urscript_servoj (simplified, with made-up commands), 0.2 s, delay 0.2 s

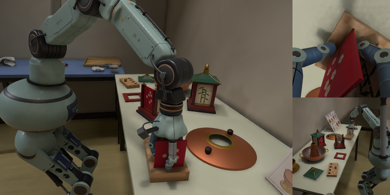R joints 43 51 68 5 51 -138, 441 -448 56, 1 -7 -100, -5 100 -7, 21, tips 0 -18 146, 15 9 146, -16 9 147. Torso joints 247. Base. Camera 336 -851 411, 9 92 -37, 100 -7 5
servoj([0.7466, 0.8872, 1.1939, 0.0819, 0.8913, -2.4070])
rq_move(218)
set_thumb([0.000, -0.018, 0.146])
set_index([0.015, 0.009, 0.146])
set_middle([-0.016, 0.009, 0.147])
set_torso([0.247])
set_base([0.000, 0.000, 0.0000])

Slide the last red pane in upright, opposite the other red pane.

servoj([0.7470, 0.8862, 1.1949, 0.0821, 0.8904, -2.4073])
rq_move(235)
set_thumb([0.000, -0.014, 0.146])
set_index([0.011, 0.006, 0.146])
set_middle([-0.011, 0.006, 0.147])
set_base([0.000, 0.000, 0.0001])
